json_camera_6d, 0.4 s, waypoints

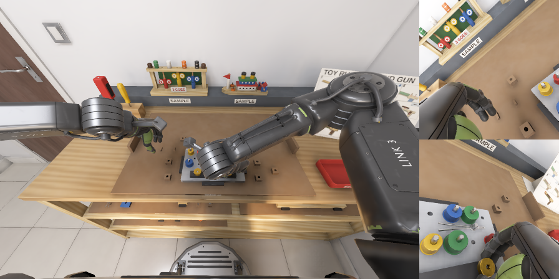R 68 115 502, 1 69 72, 64 -56 53, 20, tips 14 29 124, 23 64 125, 6 64 125, -10 42 56, -22 42 51. L -191 17 491, -1 70 72, -6 72 -69, 34, tips 16 -22 124, 24 -71 125, 6 -71 125, -10 -40 66, -21 -39 59. Base. Head 0 46. Camera 493, 0 -69 -72
{"right": {"position": [0.068, 0.115, 0.502], "rotation": [-0.772, -0.455, 0.444, 0.636, -0.561, 0.531], "gripper": 0.020, "thumb": [0.014, 0.029, 0.124], "index": [0.023, 0.064, 0.125], "middle": [0.006, 0.064, 0.125], "ring": [-0.010, 0.042, 0.056], "little": [-0.022, 0.042, 0.051]}, "left": {"position": [-0.191, 0.017, 0.491], "rotation": [0.998, 0.049, -0.033, -0.058, 0.717, -0.695], "gripper": 0.034, "thumb": [0.016, -0.022, 0.124], "index": [0.024, -0.071, 0.125], "middle": [0.006, -0.071, 0.125], "ring": [-0.010, -0.040, 0.066], "little": [-0.021, -0.039, 0.059]}, "base": [0.000, 0.000, 0.000], "head": [0.002, 0.802]}

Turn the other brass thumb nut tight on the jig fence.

{"right": {"position": [0.068, 0.115, 0.502], "rotation": [-0.581, -0.577, 0.574, 0.814, -0.428, 0.393], "gripper": 0.005, "thumb": [0.019, 0.047, 0.119], "index": [0.022, 0.055, 0.123], "middle": [0.007, 0.058, 0.122], "ring": [-0.010, 0.043, 0.056], "little": [-0.022, 0.042, 0.051]}, "left": {"position": [-0.191, 0.017, 0.491], "rotation": [0.998, 0.049, -0.033, -0.058, 0.717, -0.695], "gripper": 0.034, "thumb": [0.015, -0.022, 0.124], "index": [0.024, -0.072, 0.125], "middle": [0.006, -0.071, 0.125], "ring": [-0.010, -0.040, 0.066], "little": [-0.022, -0.039, 0.059]}, "base": [0.000, 0.000, 0.000], "head": [0.002, 0.802]}
